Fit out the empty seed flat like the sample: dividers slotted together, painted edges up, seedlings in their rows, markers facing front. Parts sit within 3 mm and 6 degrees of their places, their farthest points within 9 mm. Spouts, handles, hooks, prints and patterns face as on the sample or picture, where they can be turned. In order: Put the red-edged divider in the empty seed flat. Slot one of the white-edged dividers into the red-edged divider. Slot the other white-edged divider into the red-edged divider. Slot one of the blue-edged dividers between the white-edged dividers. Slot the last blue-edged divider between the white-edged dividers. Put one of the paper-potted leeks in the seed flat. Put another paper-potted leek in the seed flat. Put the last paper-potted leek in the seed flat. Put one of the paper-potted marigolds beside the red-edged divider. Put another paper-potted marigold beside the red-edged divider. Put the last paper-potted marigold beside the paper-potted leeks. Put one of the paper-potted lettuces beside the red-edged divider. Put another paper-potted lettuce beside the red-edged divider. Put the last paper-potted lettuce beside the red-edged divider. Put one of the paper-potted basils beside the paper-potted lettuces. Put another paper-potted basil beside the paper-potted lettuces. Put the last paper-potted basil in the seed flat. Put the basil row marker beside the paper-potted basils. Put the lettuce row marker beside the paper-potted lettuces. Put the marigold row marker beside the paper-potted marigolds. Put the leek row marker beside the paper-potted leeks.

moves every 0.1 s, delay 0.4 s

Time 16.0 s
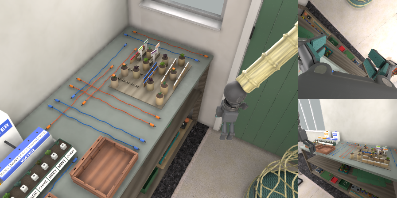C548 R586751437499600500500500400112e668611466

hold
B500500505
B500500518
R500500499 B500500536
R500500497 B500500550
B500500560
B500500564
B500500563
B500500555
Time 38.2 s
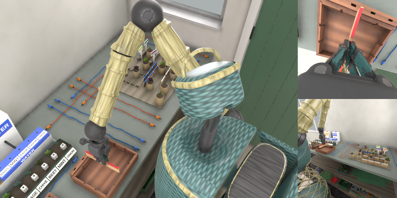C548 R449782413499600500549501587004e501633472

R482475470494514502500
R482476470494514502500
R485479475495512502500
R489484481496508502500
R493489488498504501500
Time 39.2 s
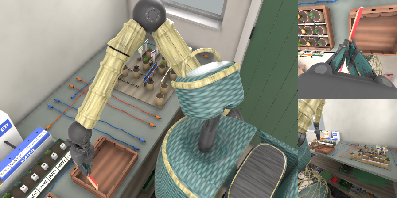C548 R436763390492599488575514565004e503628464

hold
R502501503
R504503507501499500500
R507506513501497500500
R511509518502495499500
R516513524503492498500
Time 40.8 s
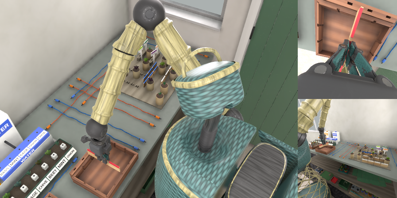C548 R451785416499600500550500587004e501634472

R500501499
hold
hold
hold
R500500500
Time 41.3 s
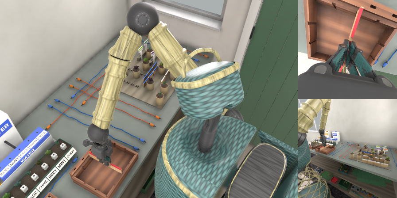C548 R452790416500600501549499587004e497636470

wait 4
R501501500
R501503500
R500505499
R500505499
R500505500e497503500
R500505500e497504501
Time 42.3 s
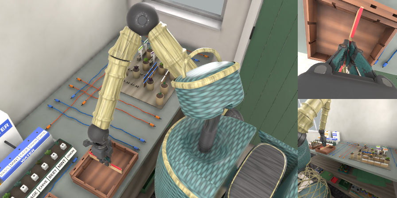C548 R452791416500600501549499587004e497636470

R500505500
R500505499
R500506499
R500506500
R500505500
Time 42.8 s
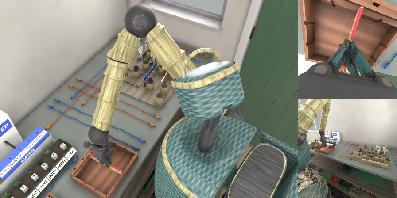C548 R452794416500600501549499587004e495638469

R500505500
R500505500
R500505500
R500505500
R500505500
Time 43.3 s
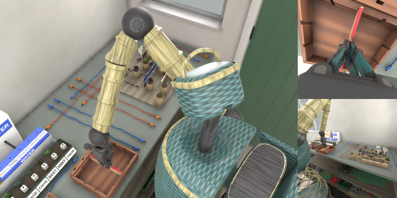C548 R452797416500600501549499587004e492639468

R500506500
R500506500
R500505499
R500504499
R500500500
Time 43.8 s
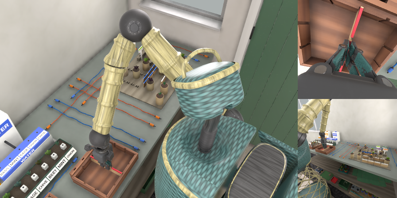C548 R452800416500600501549499587004e490640466

hold
hold
hold
hold
hold
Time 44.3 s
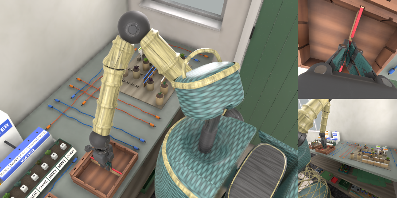C548 R452801416500600501549500587004e489641465

R500500500500500500518
hold
hold
hold
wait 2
R500499500
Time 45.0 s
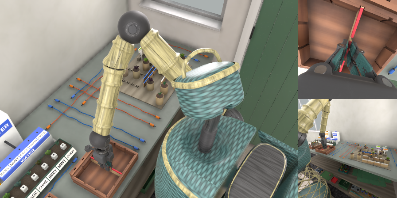C548 R452801416500600501549499587024e489641465

R500496500
R501492500
R501486500
R500480500
R502472504
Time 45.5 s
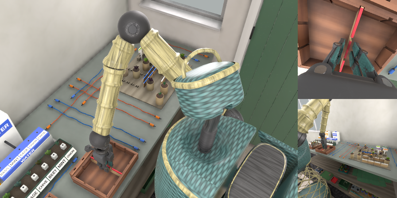C548 R452801416500600501549499587024e490640465

R505466510500502500500
R511465521500505500500
R517468532499507500500
R520477541499509500500
R523486546500511499500
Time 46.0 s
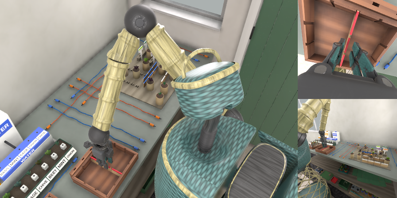C548 R452790418500600501550499587024e500634472

R524492547500512499500e543496530
R525497548500513499500
R525500549500513499500
R524500549500513499500
R524500549500513500500
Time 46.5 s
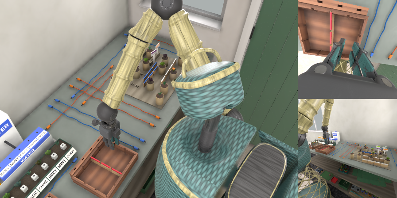C548 R462776438500600499563501577024e525628490

R525501549500513500500
R525500549500513499500
R524500549500513499500e541506518
R524500549501513499500e541507516
R525501549501513499500e540507513
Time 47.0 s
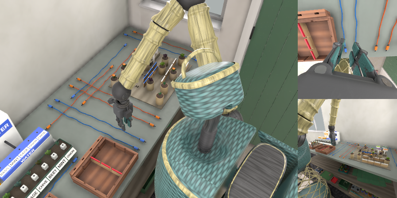C548 R475776465499600497580502560024e549628504

R524500549500513499500
R524500549500513499500
R524500549501512499500
R524500549501512499500
R524500549500513499500
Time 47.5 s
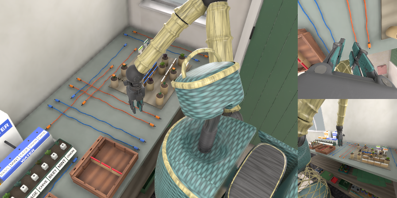C548 R489776493499600496593502538024e573633514

R524500550500513499500e532511506
R524500550501513499500e529511505
R524500550501513499500
R524500549501513499500
R524500550500513499500
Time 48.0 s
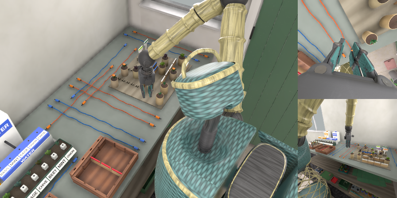C548 R502776520499600494599502515024e594640519

R525500551500513499500e519511504
R525500551501513499500e518512504
R525499550501513499500
R524499550500513499500
R524499550500513499500
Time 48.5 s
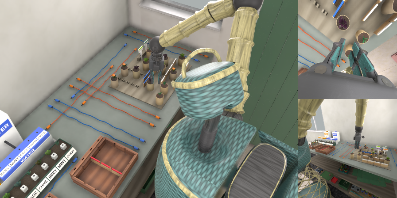C548 R515777547498600493600501490024e607646521

R524500550501512499500
R523500547501509499500e507514507
R522499544501507499500
R519499537501505500500
R514499529
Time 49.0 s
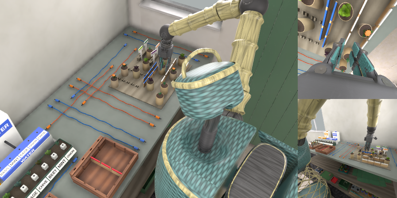C548 R528776574497600493594500466024e614653524

R508499519
R504499510
R502499504
R501498501
hold
